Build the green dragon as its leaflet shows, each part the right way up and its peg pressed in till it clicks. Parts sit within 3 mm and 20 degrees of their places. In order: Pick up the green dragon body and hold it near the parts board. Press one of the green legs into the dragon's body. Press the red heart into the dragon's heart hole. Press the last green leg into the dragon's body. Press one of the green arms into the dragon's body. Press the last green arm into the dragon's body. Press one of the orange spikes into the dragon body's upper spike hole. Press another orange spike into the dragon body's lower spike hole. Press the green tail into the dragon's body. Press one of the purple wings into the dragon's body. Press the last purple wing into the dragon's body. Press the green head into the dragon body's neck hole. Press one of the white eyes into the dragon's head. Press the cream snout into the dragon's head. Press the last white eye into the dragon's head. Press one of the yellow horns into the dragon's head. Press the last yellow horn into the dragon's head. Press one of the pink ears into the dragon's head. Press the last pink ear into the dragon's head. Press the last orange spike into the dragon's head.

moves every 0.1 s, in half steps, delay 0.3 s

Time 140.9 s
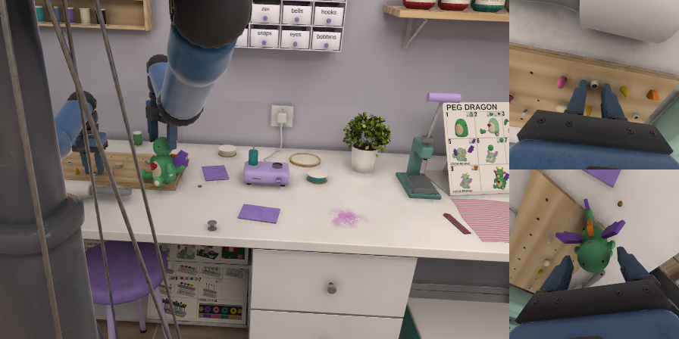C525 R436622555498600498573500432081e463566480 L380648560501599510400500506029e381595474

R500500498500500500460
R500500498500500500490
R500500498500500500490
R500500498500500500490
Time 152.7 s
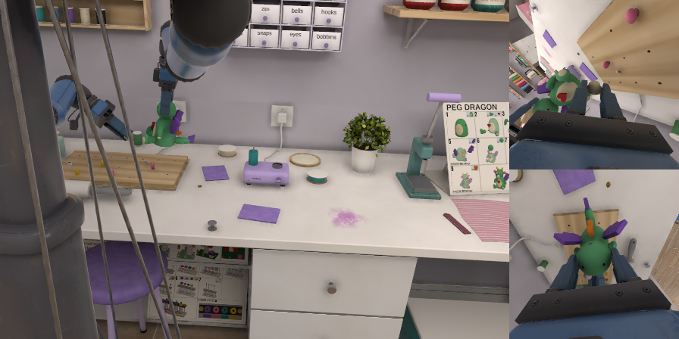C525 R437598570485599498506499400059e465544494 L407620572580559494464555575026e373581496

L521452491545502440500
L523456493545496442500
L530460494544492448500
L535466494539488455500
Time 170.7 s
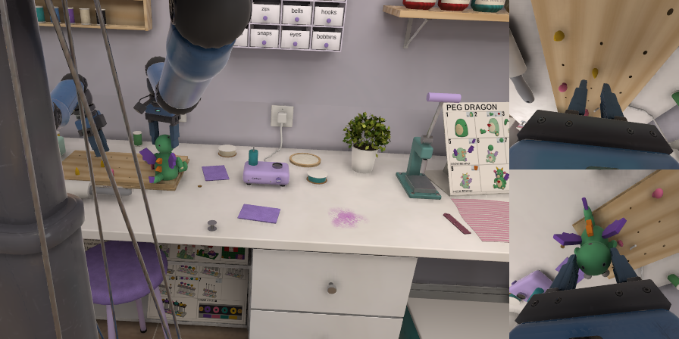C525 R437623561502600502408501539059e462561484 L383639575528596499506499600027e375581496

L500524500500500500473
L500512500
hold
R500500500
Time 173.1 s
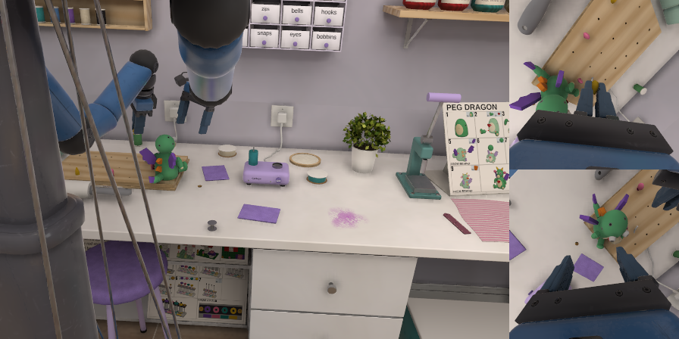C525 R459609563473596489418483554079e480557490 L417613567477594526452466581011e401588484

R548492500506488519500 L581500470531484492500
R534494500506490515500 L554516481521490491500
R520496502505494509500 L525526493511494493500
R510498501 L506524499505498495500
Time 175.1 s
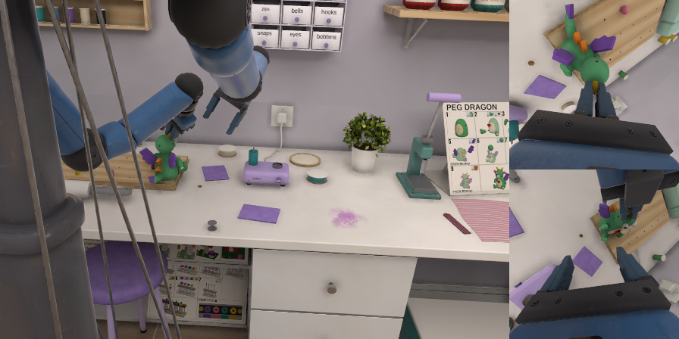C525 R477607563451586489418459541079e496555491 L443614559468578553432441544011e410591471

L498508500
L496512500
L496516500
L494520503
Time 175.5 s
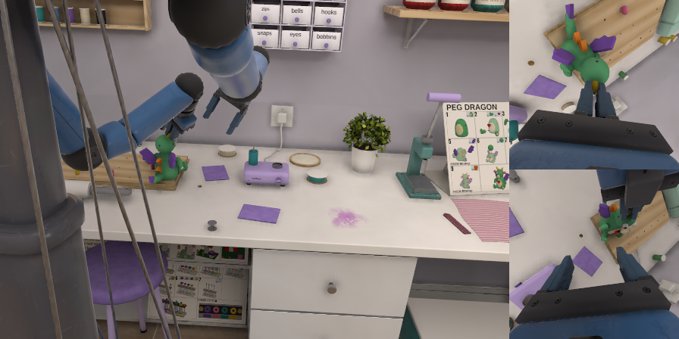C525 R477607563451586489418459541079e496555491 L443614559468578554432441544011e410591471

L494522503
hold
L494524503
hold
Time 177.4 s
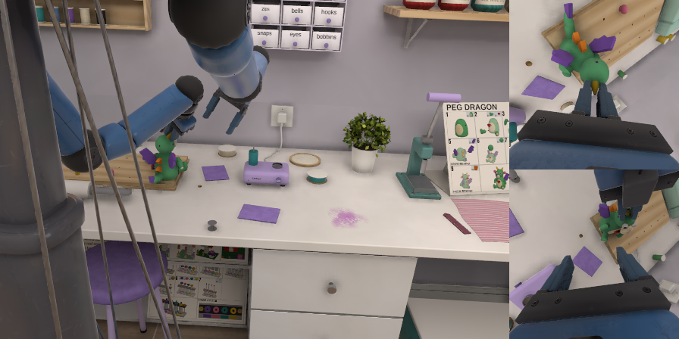C525 R477607563451586489418459541079e496555491 L442615559467576555433440543021e410591470

L503490496
L509482493
L519468488
L520458483501496496500
L504456483503484490500
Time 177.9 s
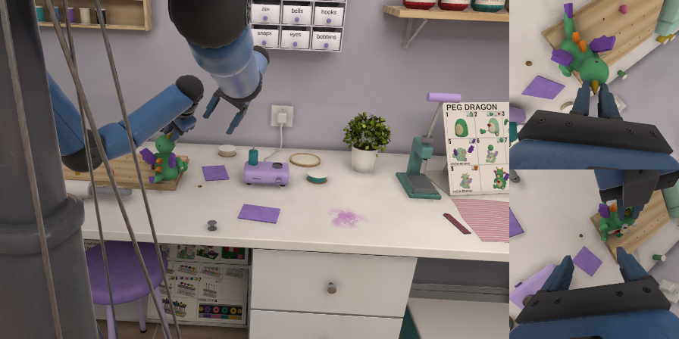C525 R477607563451586489418459541079e496555491 L443614559467576555433440543019e410591470

L480462484506470481508
L446476491510452470500
L415494496512438464500
L398514503510432467500
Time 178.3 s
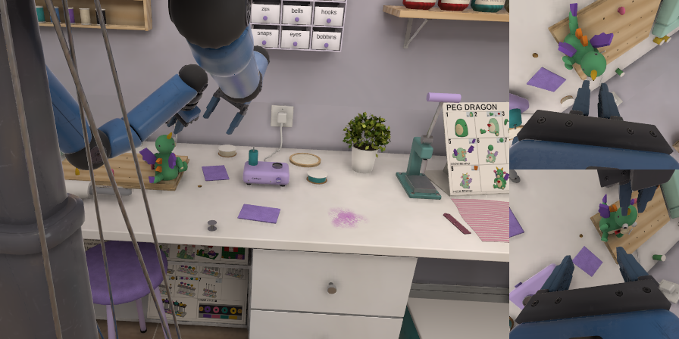C525 R477607563451586489418459541079e496555491 L445606556467577554428442539019e412590471

L392530507508432469500
L395542511507432473500
L399550511503434477500
L402554508502436480500
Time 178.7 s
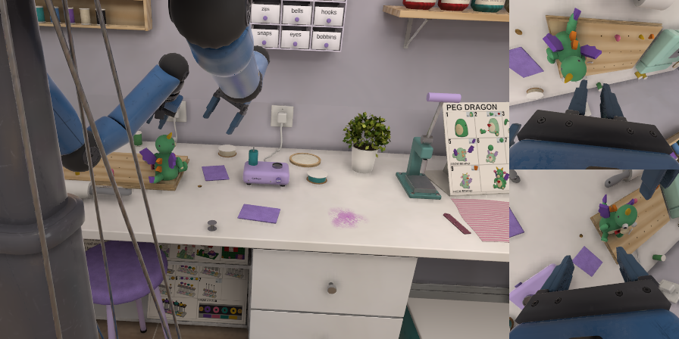C525 R477607563451586489418459541079e496555491 L429604555464582546408461498027e406592471

L404554506502436482500
L404552506502434482500
L404554506502432480500
L404554504504434481500
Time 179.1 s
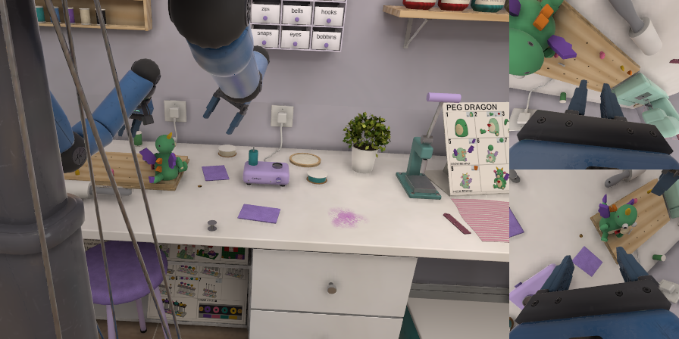C525 R477607563451586489418459541079e496555491 L406615557461587529416479451027e397593473

L404554504506434483500
L408550505508436485500
L418544504508442487500
L440532503507458491500
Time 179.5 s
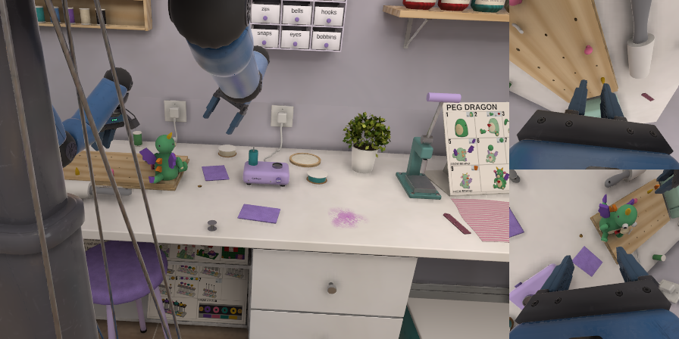C525 R477607563451586489418459541079e496555491 L385627558464593511449490415027e389593477

L462520501505474495500
L484508500504486498500
L496502499
hold
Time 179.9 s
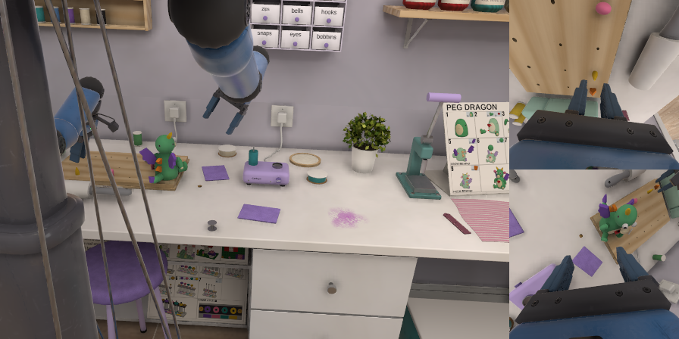C525 R477607563451586489418459541079e496555491 L367637559471596502488498401027e382592479

hold
L500508500
L500518500
L502532498
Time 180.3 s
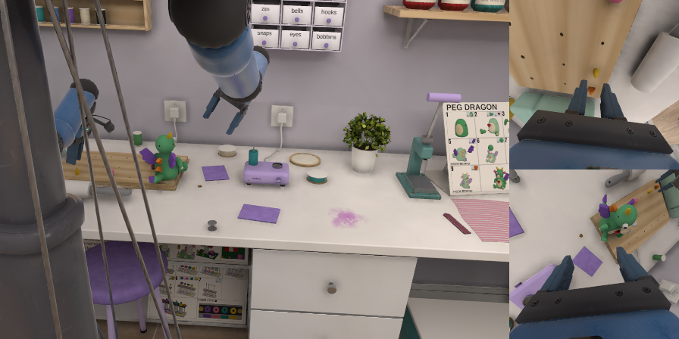C525 R477607563451586489418459541079e496555491 L365638559472596501495500400027e381592479

L502542498500502500500
L500536498
L500524500500500500473
hold
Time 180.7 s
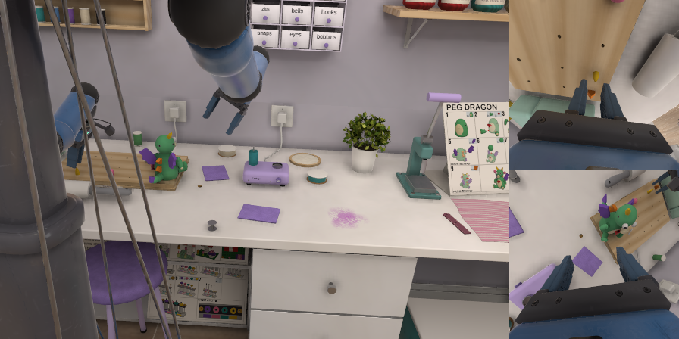C525 R477607563451586489418459541079e496555491 L365643559472596501495500400027e381592479

L500502500
hold
hold
hold
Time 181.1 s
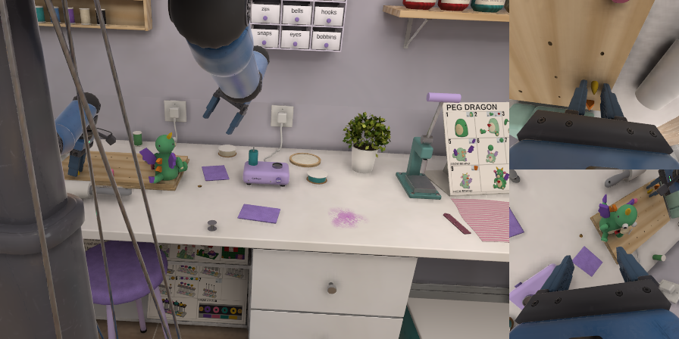C525 R477607563451586489418459541079e496555491 L365649559472596501494499400027e381592479

L500498500
L500492500
L500484500
L500474498
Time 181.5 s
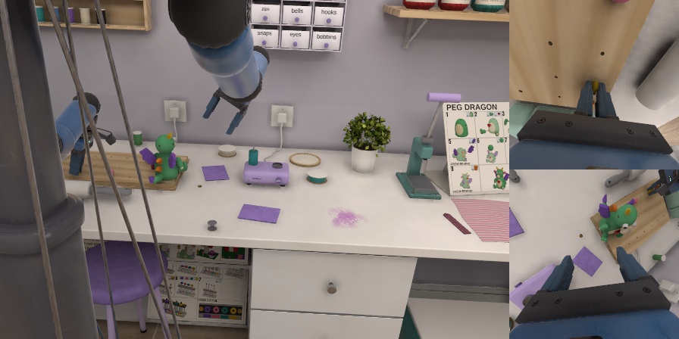C525 R477607563451586489418459541079e496555491 L365649559472596501494499400011e381592479

L504464500500502498500
L516458502499512494500
L533456504499522488500
L553458505495538478500
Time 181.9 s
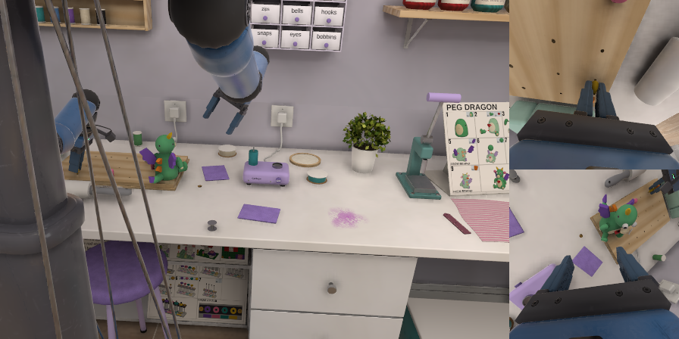C525 R477607563451586489418459541079e496555491 L365645559472596501494500400011e381592479

L574460509496552470500
L584460510500560468500
L586458509504564467500
L586456509508566469500
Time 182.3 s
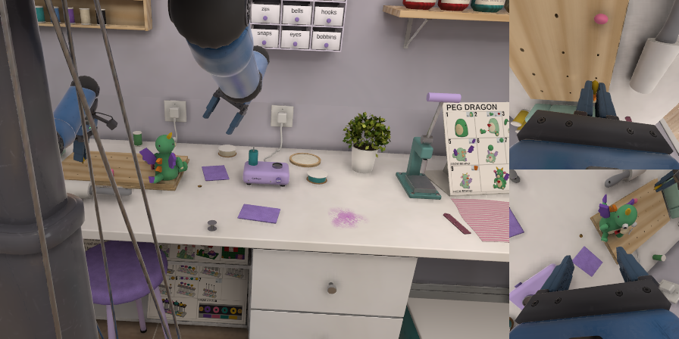C525 R477607563451586489418459541079e496555491 L372636560482598504476500403011e382592479

L588456507512568468500
L588454507518568468500
L588452507522568469500
L587450505529566470500
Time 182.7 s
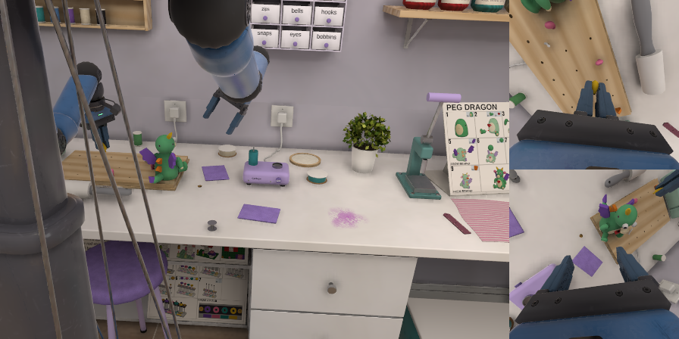C525 R477607563451586489418459541079e496555491 L391627562509599509435513425011e383591481

L587450503533562470500
L583456502533558472500
L577462503531550476500
L563480500524536483500
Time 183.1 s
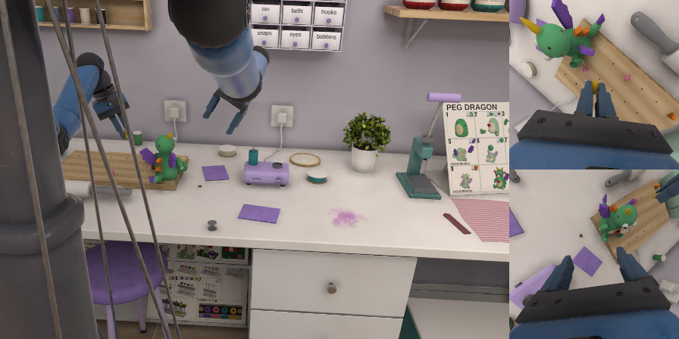C525 R477607563451586489418459541079e496555491 L410616564537592513413539470011e384591482

L546500498515522488500
L528510497507510493500
L514512496
L506506497
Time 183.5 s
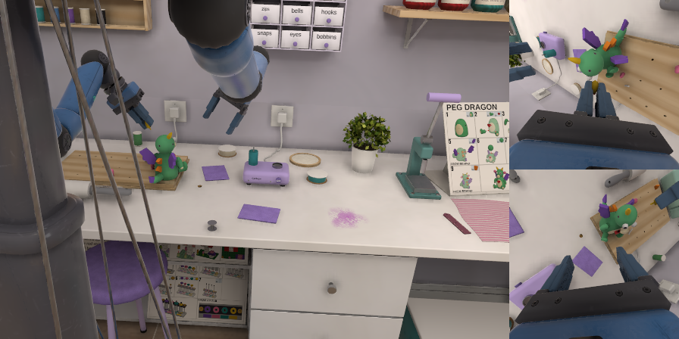C525 R477607563451586489418459541079e496555491 L426608564557581515418556514011e386591482

hold
hold
L502504500
L504510500
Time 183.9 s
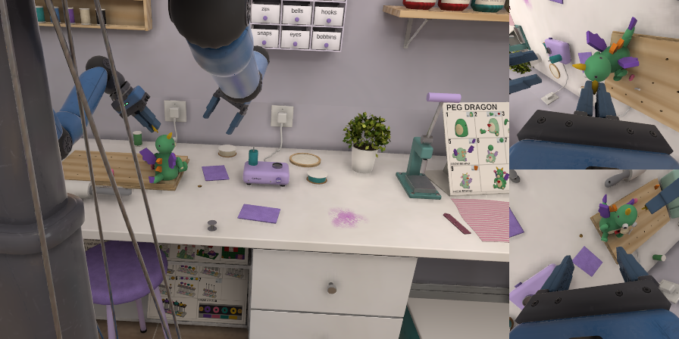C525 R477607563451586489418459541079e496555491 L431611563560578515421558519011e386592480

L506512497500500498500
L506512497
L506510497
L506506497
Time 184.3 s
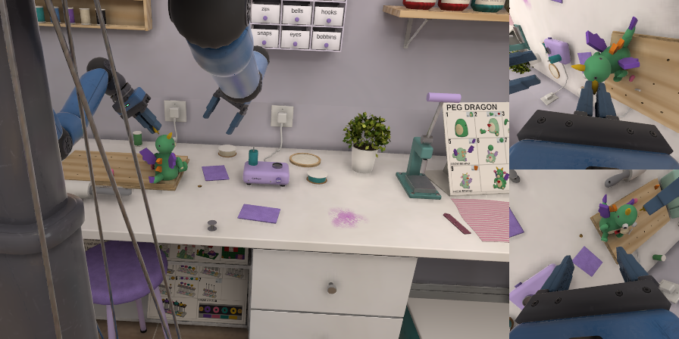C525 R477607563451586489418459541079e496555491 L431612564560578515421558519011e387592480

L504504498
hold
L500500500
hold
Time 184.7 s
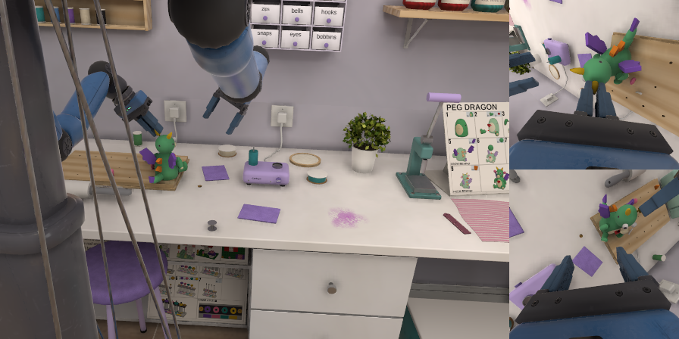C525 R477607563451586489418459541079e496555491 L433614563561578515421558519011e387592479

hold
L502502500
L504508500
L504512498
L506518497
L506522499
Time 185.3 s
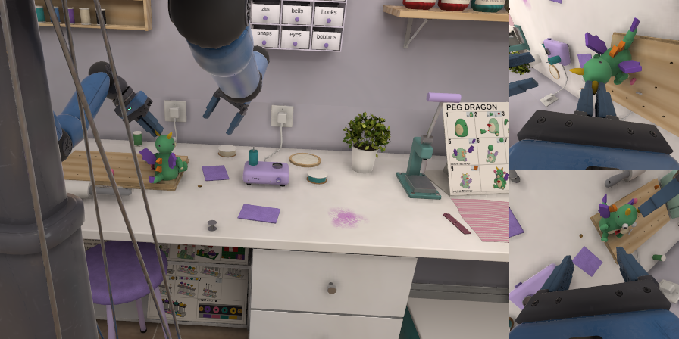C525 R477607563451586489418459541079e496555491 L433614563561578515421558519011e387592479

L508526497
hold
L506526499
hold
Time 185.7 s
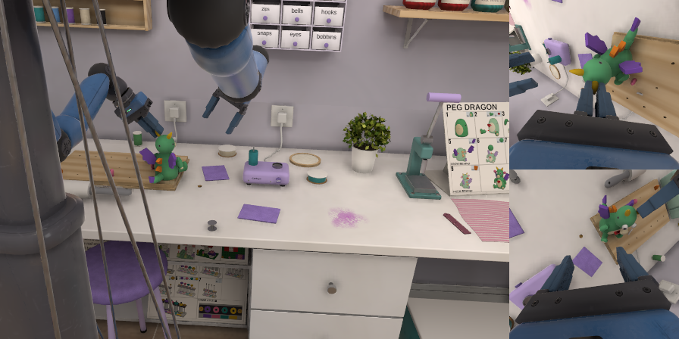C525 R477606563451586489418459540079e496555491 L433615563562577515422559519011e387592478

hold
L504520500
L502512500498500502500
L502506500
L500500500500500500510
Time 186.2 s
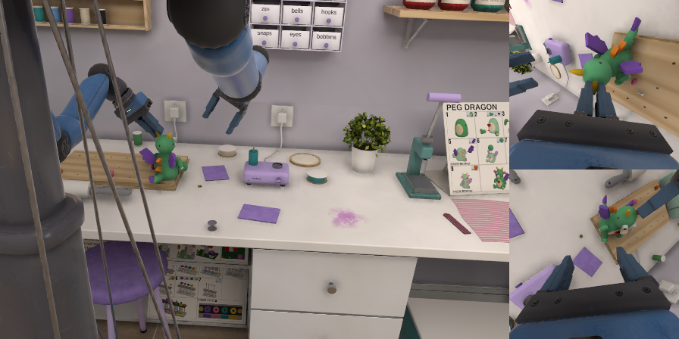C525 R477606563451586489418459540079e496555491 L433615563562577516422559520011e387592478

L500498500500500500508
hold
hold
hold
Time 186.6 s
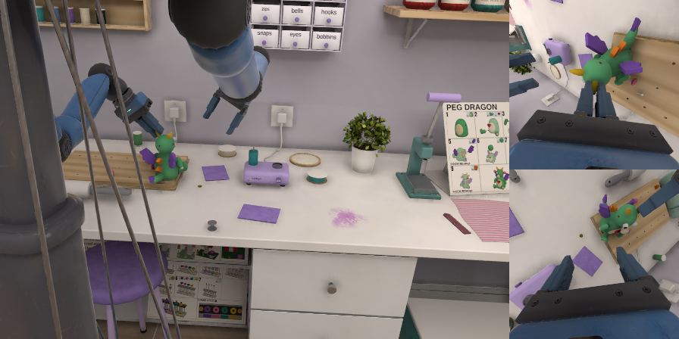C525 R477607563451586489418459541079e496555491 L433615563562577515422559519011e387593478

L494494501
L488484501
L480472504
R496500499500498498500 L470466506
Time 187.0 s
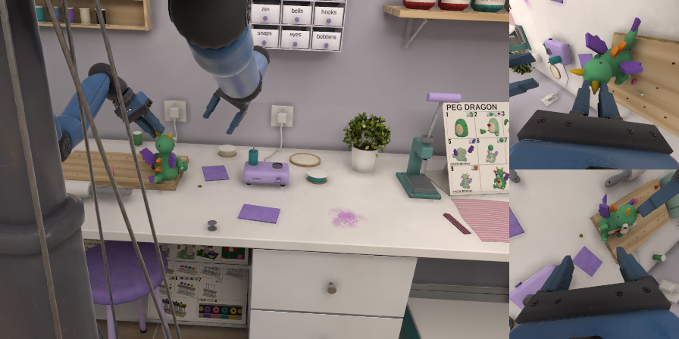C525 R477607563451586489418459541079e496555491 L433614563562577515422559519019e387593478

R481500496503488496500 L458474503499498506500
R463498495507476495503 L448492500498496514507
R442498491513460490500 L437520498495494525500
R426496487519446488500 L433546492494492533500
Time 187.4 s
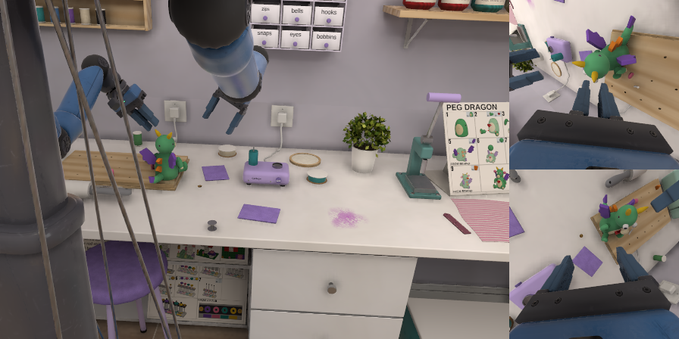C525 R476607563452587488417460539079e496555491 L428608564561577515421559519019e385592480

R414498487520438485500 L430564489495490537500
R412502487520436483500 L430572487495490541500
R416506488522440479500 L436574484495492543500
R424512491523448477500 L443570483497494541500
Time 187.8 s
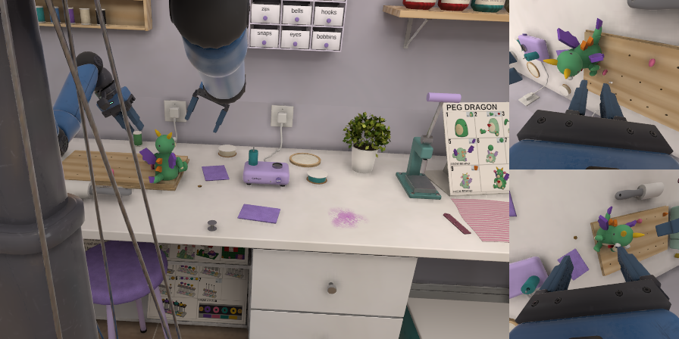C525 R463606561464592484407464504082e487556491 L414615563544589515410542513026e384592480

R437520498523468475500 L452564484498496534500
R448522504521490473500 L458556487500498530500
R465518506515504478500 L471540492499498522500
R481512506510510487500 L485524494499498512500
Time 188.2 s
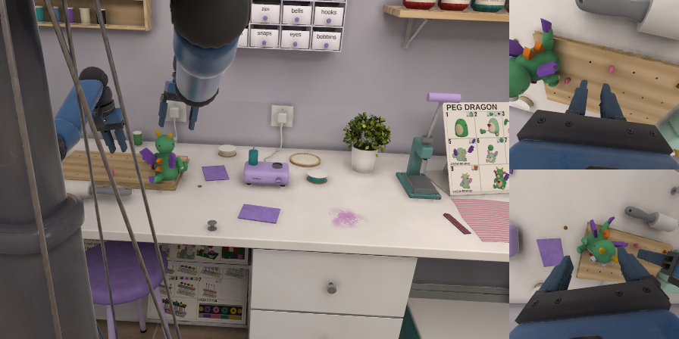C525 R445609559486598489410482460082e471557488 L400631560515598514401514507026e385594475

R492506503505508493500 L494510497
hold
hold
hold
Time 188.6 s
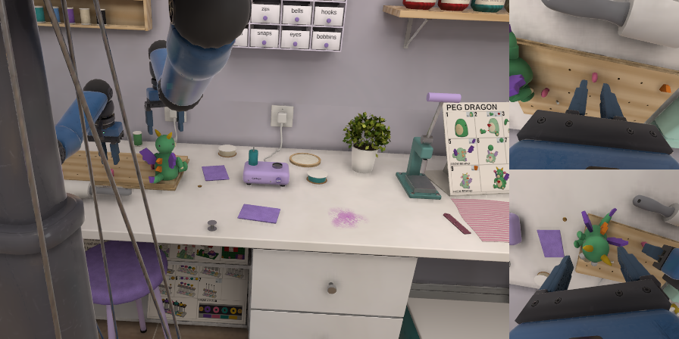C525 R438612560500600499408500461082e463559485 L394638558501599514400500505026e385595472

R500510500 L500508500
R500522500 L500518500
R500536500 L502530500
R500544500502500502500 L502536498
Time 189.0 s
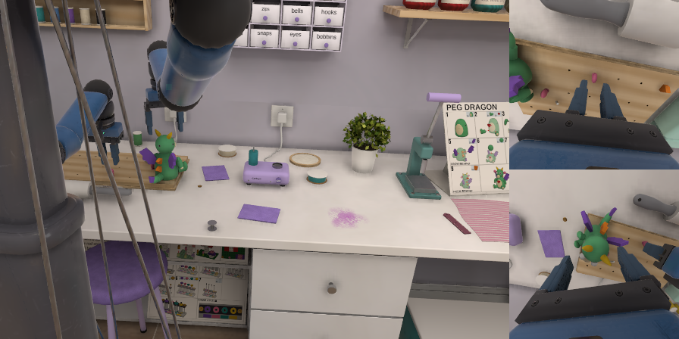C525 R438612560500600500408500462082e462559485 L394639558501599514400500505026e385595472

R500538500 L502532498
R500526500502500500460 L500522498500502500474
R500512500500500500460
R500504500500500500460 L500502500
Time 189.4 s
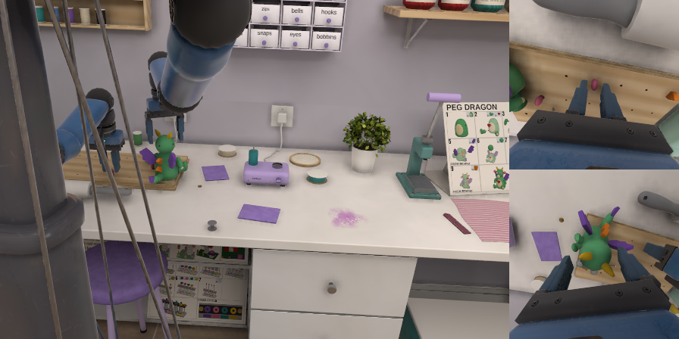C525 R438621561500600500408500462082e462560484 L394645558501599513400500505026e385596471

hold
R500500498500500500460
R500498498500500500460
R500498498500500500460
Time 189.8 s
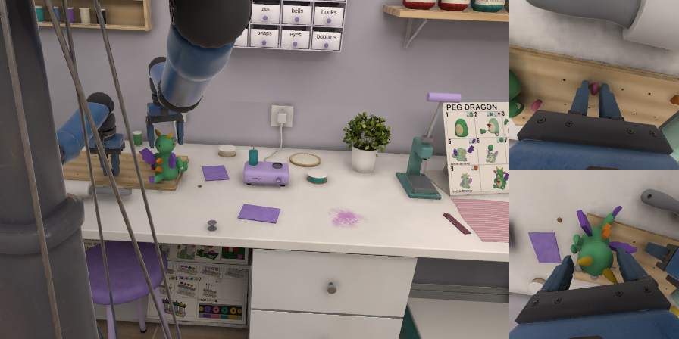C525 R438623561500600500408500462071e462560484 L395648558501599513400500506015e385596471

R500498500500500500460
R500498500500500500460
hold
hold
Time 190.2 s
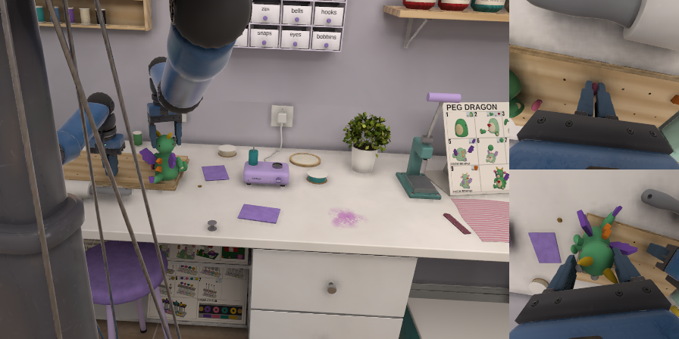C525 R438623561500600501408500462066e462560484 L395648558501599513400500506010e385596471

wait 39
L500498500
R500492498 L500492500
R500482498 L500486500
R498468500 L500474498
R500462502500502500500 L500464498
R500464502500512500500 L504464498502504498500
